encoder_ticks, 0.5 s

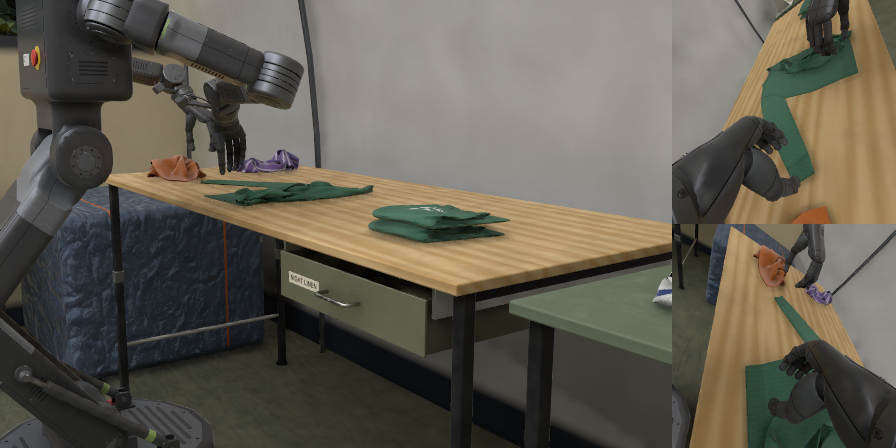R joints 67 22 -91 110 44 -57 38, 368 74 859, 0 0 -100, 53 85 0, 44, tips 15 17 124, 21 76 125, 4 77 125, -13 77 122, -27 79 109. L joints 67 75 -80 90 113 -50 -54, 447 381 889, -1 0 -100, -57 82 0, 50, tips 15 -15 124, 21 -79 125, 4 -80 125, -12 -80 121, -28 -82 109. Torso joints 321. Base. Camera -466 -1696 1062, 54 82 -18, 83 -55 0
2811,2297,1007,3299,2544,1404,2475,44,15,17,124,21,76,125,4,77,125,-13,77,122,-27,79,109,2806,2901,1136,3078,3337,1475,1438,50,15,-15,124,21,-79,125,4,-80,125,-12,-80,121,-28,-82,109,321,0,0,2048

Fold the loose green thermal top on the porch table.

2835,2233,949,3185,2678,1530,2256,44,15,17,124,21,77,125,4,77,125,-13,78,122,-27,80,109,2750,2837,1134,2972,3360,1519,1375,50,15,-15,124,21,-80,125,4,-79,125,-12,-80,121,-28,-82,109,322,0,0,2048
